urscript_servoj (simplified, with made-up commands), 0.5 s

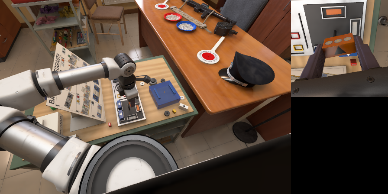R joints -61 102 95 134 84 79 7, 582 -33 148, -1 1 -100, -98 -19 1, 49. Torso joints 609. Base. Camera 239 -19 668, 54 -15 -83, -26 -97 0
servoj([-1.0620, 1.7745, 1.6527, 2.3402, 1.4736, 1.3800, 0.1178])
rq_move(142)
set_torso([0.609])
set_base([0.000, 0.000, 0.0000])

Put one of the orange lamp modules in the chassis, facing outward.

servoj([-0.9172, 1.6782, 1.8208, 2.2773, 1.6540, 1.3119, 0.2110])
rq_move(165)
